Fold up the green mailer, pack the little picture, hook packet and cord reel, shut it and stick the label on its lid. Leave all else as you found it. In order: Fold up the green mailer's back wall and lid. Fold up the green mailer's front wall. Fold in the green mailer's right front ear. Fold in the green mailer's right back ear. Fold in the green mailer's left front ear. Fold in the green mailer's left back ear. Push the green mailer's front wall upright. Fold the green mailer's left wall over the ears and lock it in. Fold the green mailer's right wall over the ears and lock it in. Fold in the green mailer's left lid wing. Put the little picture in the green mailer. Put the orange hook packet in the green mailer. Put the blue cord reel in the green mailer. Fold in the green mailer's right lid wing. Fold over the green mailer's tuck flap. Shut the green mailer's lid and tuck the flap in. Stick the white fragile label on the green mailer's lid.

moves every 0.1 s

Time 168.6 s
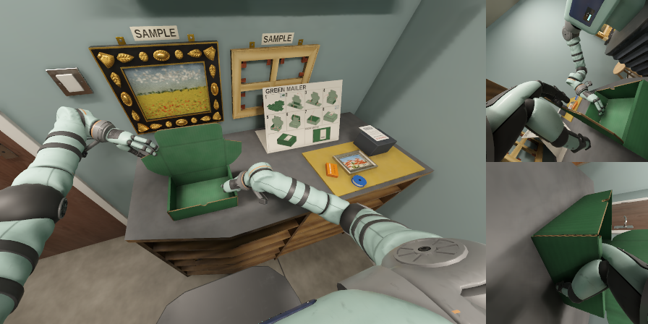C547 R494640344496583555402507483004t511529602i519545603m503547602e583610299 L427595345555583507418551526063t513498605i518424605m503422600e410570285 E482544

L520534504498499504500m500504505
R500501504499500500500 L501501505499500500500m500505509 B500500500
Lm500504513
L503503507m500505507
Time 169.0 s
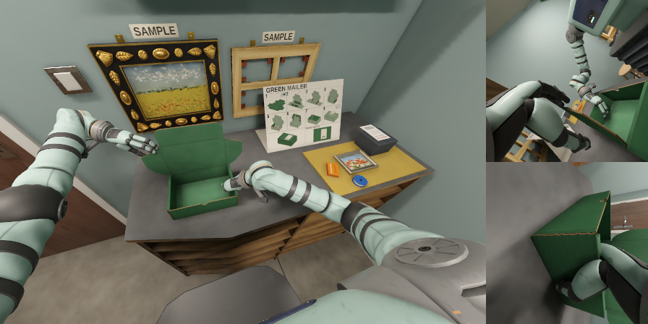C547 R494639344496584554402507482004t511529603i519545603m503546602e585609298 L428594345559580507421556526062t513498605i518424605m504422604e410570284 E482544

R500502500 Lm499502505
Lm499503505
hold
hold
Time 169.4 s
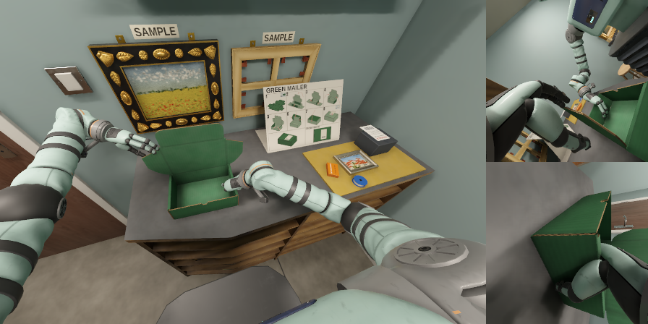C547 R495639344496584554402507482004t511529603i519545603m503546602e585609299 L428594345559581508421555526063t513498605i518424605m504422607e410570284 E482544

R499507499501500499500 L503504502t500506500i500494500m499498502
R499511498502500498500 L502500501m499497501
R500511497501500498500 L503500500m499496500
R500511498 L504501498m499495499
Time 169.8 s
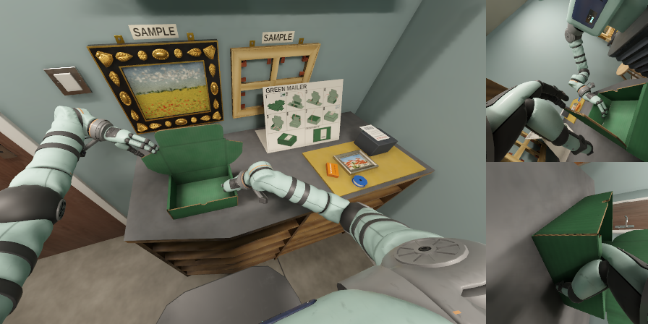C547 R494639344497584555402508482003t511529603i519545603m503546602e584609298 L427593344557582507420554526071t512504605i518418605m504422608e409570284 E482544

Lm499493499
Lm498492498
Lm498492498
hold
